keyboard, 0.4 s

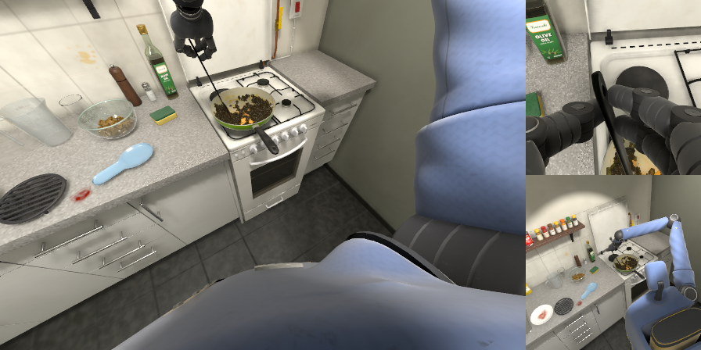R -226 252 698, -25 74 63, 93 1 36, 0, tips 0 -15 176, 15 3 176, -15 11 178. Base. Camera 510, 0 82 58, 100 0 0

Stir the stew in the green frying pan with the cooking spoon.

> d82 f1 s8
